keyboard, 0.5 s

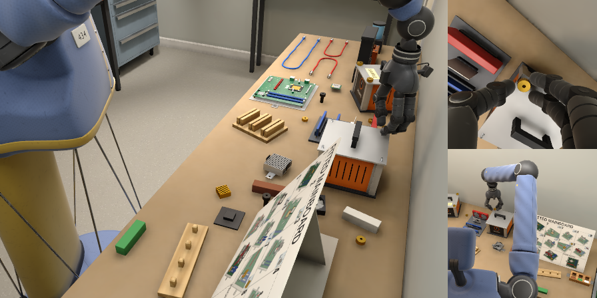R 434 524 873, 0 100 0, 18 0 -98, 20, tips 0 -22 177, 15 20 178, -15 21 178. Base. Camera 662, 0 57 82, 100 -1 0

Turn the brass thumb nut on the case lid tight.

> a1 s1 q35
